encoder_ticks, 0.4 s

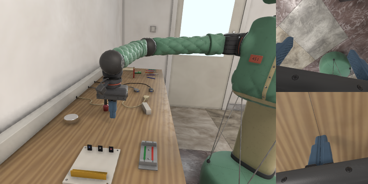R joints 86 32 -88 76 87 -88 -8, 941 -166 48, 0 0 -100, 79 -61 0, 0. L joints 95 59 -86 97 93 -98 38, 803 411 195, 0 0 -100, 0 -100 0, 110. Torso joints 557. Camera 1184 387 365, -51 -79 -34, -85 53 3
3030,2407,1043,2918,3034,1044,1960,0,3133,2717,1071,3149,3111,933,2484,110,557

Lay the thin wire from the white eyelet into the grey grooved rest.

3029,2401,1045,2925,3032,1041,1974,0,3133,2718,1071,3150,3111,933,2484,110,557
